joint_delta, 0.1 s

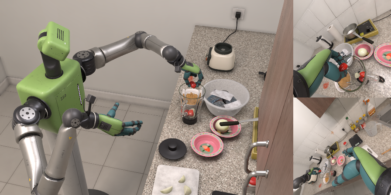R joints 66 42 -17 122 77 -85 112, 485 -118 439, 11 95 -29, 92 -21 -32, 96, tips 15 -12 123, 21 106 124, 4 106 125, -13 107 122, -28 104 102. L joints 90 65 -72 105 55 -92 68, 577 387 247, 8 3 -100, -84 -53 -8, 23, tips 15 -28 124, 24 -66 125, 5 -67 125, -10 -43 56, -22 -41 51. Camera 998 -985 1388, -34 68 -65, 90 43 -2

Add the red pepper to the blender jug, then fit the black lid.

L474508483513481529523486t503476491i498514495m500514494r500501500l500500500
